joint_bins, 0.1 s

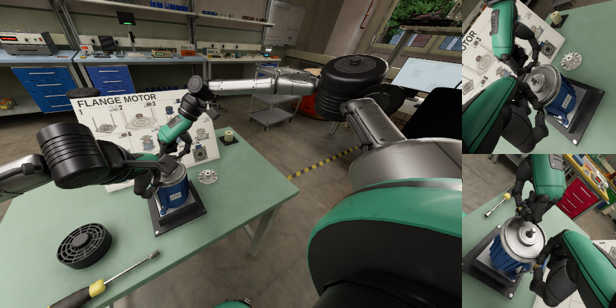R joints -60 137 60 86 141 -60 -67, 524 -130 161, -1 -1 -100, -2 100 -1, 0, tips 17 35 106, 19 55 108, 7 43 71, -10 40 64, -21 39 57. L joints 86 30 -77 119 54 -80 55, 439 -42 161, 0 2 -100, -85 53 1, 0, tips 18 -35 106, 19 -56 107, 6 -43 72, -10 -40 63, -21 -39 57. Torso joints 230. Base. Head -33 32. Camera 136 -49 492, 62 -47 -63, -55 -83 8

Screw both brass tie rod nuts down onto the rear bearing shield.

144 127 111 143 114 151 173 0 129 129 128 129 127 128 128 128 127 128 128 128 128 128 128 126 131 132 120 153 142 79 0 128 127 128 128 128 128 128 128 127 128 128 127 128 128 128 128 128 128 128 128 128
